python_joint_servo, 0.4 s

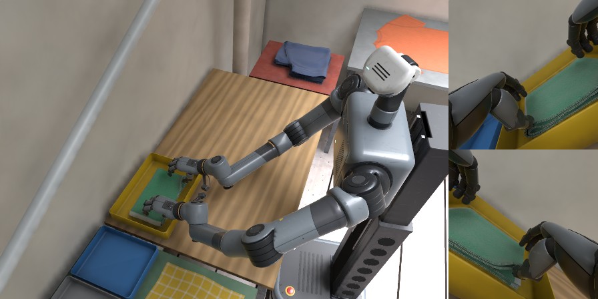R joints 33 7 -46 62 -35 -53 83, 705 -25 64, 44 -7 -90, 88 -16 44, 44, tips 17 16 124, 26 77 125, 6 77 125, -15 77 121. L joints 65 47 -104 70 -26 -28 135, 731 152 69, 45 -8 -89, -88 14 -45, 44, tips 17 -17 124, 26 -77 125, 6 -77 124, -15 -77 121. Torso joints 712. Base. Camera 335 795 1234, 14 -65 -75, -98 -20 0
right.servo_j([0.573, 0.119, -0.795, 1.076, -0.619, -0.927, 1.446])
right.gripper.move(0.044)
right.move_thumb(0.017, 0.016, 0.124)
right.move_index(0.026, 0.077, 0.125)
right.move_middle(0.006, 0.077, 0.125)
right.move_ring(-0.015, 0.077, 0.121)
left.servo_j([1.127, 0.823, -1.807, 1.217, -0.461, -0.488, 2.351])
left.gripper.move(0.044)
left.move_thumb(0.017, -0.017, 0.124)
left.move_index(0.026, -0.077, 0.125)
left.move_middle(0.006, -0.077, 0.124)
left.move_ring(-0.015, -0.077, 0.121)
torso.move(0.712)
base.move(0.000, 0.000, 0.000)

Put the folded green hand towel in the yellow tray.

right.servo_j([0.585, 0.171, -0.843, 1.184, -0.537, -1.009, 1.413])
left.servo_j([1.178, 0.884, -1.837, 1.326, -0.385, -0.514, 2.299])
left.move_thumb(0.017, -0.016, 0.124)
left.move_ring(-0.016, -0.077, 0.121)
torso.move(0.711)
